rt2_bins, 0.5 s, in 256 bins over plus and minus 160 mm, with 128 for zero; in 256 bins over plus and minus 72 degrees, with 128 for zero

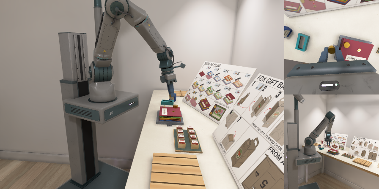R 407 182 103, 17 10 -98, 66 -75 4, 23. Base. Camera 791 -773 370, -50 83 -26, 86 52 0

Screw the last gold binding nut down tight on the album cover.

0 112 69 111 120 144 143 225 128 128 128
